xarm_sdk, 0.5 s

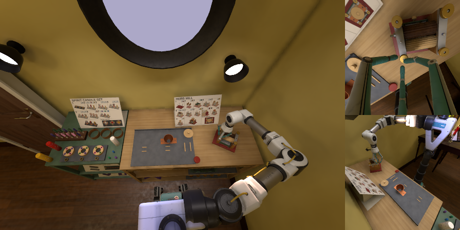R 478 -440 136, -1 1 -100, -95 -32 1, 24, tips 0 -22 199, 5 7 194, -21 12 200. Base. Camera 41 -10 1188, 54 -4 -84, -8 -100 0
arm.set_servo_cartesian([477.9, -440.4, 136.1, 179.6, 0.5, -71.4])
arm.set_gripper_position(115)
arm.move_thumb(0.0, -22.2, 198.7)
arm.move_index(4.6, 7.3, 193.5)
arm.move_middle(-20.7, 11.9, 199.6)
base.move(0.0, 0.0, 0.0)

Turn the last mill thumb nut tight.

arm.set_servo_cartesian([477.5, -447.5, 132.9, 179.5, 0.2, -71.4])
arm.set_gripper_position(279)
arm.move_thumb(0.0, -22.6, 199.1)
arm.move_index(55.4, 23.1, 202.6)
arm.move_middle(-20.7, 12.1, 199.6)
base.move(0.3, 0.2, 0.0)
